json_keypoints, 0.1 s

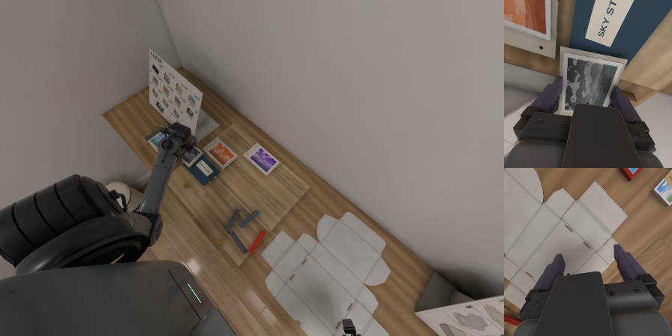R 251 -356 131, 27 -20 -94, -56 -83 2, 94. L 273 594 56, -4 25 -97, -98 -18 0, 91. Base. Head 47 66. Camera 201 43 867, 28 30 -91, 73 -68 0
{"right": {"points": [218.5, -332.0, 244.2, 282.8, -309.2, 130.2, 218.4, -403.3, 132.1]}, "left": {"points": [277.9, 564.0, 172.3, 218.0, 584.3, 56.2, 327.3, 603.9, 56.3]}, "base": [0.0, 0.0, 0.000], "head": [0.819, 1.152]}

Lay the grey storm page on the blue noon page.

{"right": {"points": [218.8, -332.0, 244.4, 283.0, -309.1, 130.4, 218.7, -403.2, 132.3]}, "left": {"points": [277.5, 568.5, 203.1, 223.0, 587.0, 86.1, 323.3, 603.7, 86.2]}, "base": [0.1, -0.1, 0.000], "head": [0.818, 1.152]}
